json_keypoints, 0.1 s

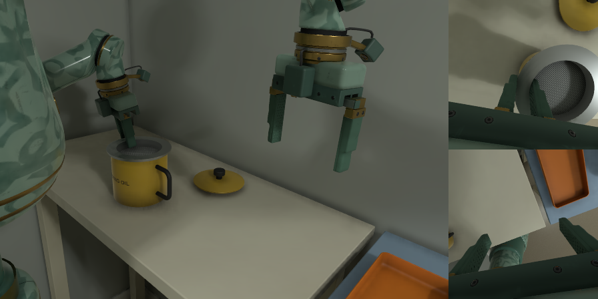R 416 -228 246, 0 0 -100, 0 -100 0, 110. L 344 229 119, 20 -2 -98, 1 -100 2, 20. Base. Camera 42 -514 417, 58 73 -37, 79 -61 6
{"right": {"points": [416.3, -227.9, 365.8, 416.2, -162.9, 245.8, 416.2, -292.9, 245.8]}, "left": {"points": [319.7, 231.5, 236.3, 343.9, 209.2, 119.2, 343.7, 249.6, 118.4]}, "base": [0.0, 0.0, 0.000]}

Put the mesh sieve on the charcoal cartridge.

{"left": {"points": [319.3, 231.4, 235.6, 343.6, 196.0, 118.8, 343.2, 262.4, 117.4]}, "base": [0.1, -0.2, -0.001]}
